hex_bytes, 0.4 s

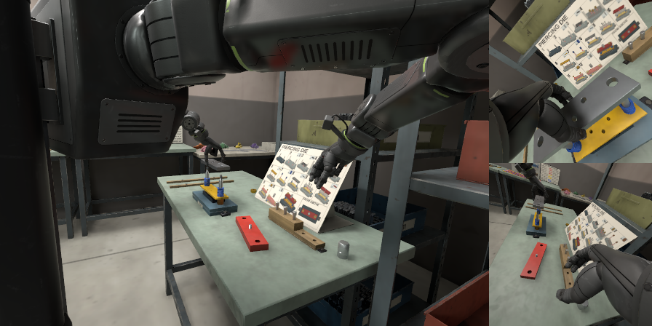R 186 141 566, -37 93 3, 9 0 100, 40, tips 12 13 105, 20 65 106, 5 66 106, -8 34 55, -17 33 50. L -126 183 1004, 1 100 0, -88 1 -47, 50, tips 13 -9 105, 21 -71 106, 5 -71 105, -8 -34 48, -18 -34 44. Base. Camera 372, 1 18 98, 100 -4 0

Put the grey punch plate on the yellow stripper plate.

7F98028018008008008078008008008008008008008008008008008008008008007F880E8508008008008FE800800800800800800800800800800800800800800800800800800
